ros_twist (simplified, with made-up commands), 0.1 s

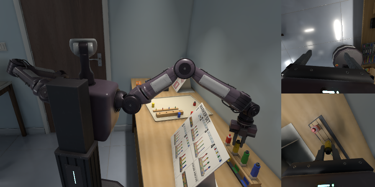R 92 -774 114, 0 0 -100, -27 -96 0, 23. L 404 380 3, 0 0 -100, 0 -100 0, 110. Base. Camera -693 -389 706, 90 15 -41, 17 -98 2

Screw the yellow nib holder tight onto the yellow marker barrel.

right_twist: {linear: {x: 0.000, y: 0.000, z: 0.000}, angular: {x: 0.00, y: 0.00, z: -2.16}}
right_gripper: {position: 0.014}
left_twist: {linear: {x: 0.000, y: 0.000, z: 0.000}, angular: {x: 0.00, y: 0.00, z: 0.00}}
left_gripper: {position: 0.110}
cmd_vel: {linear: {x: 0.000, y: 0.000}, angular: {z: 0.00}}
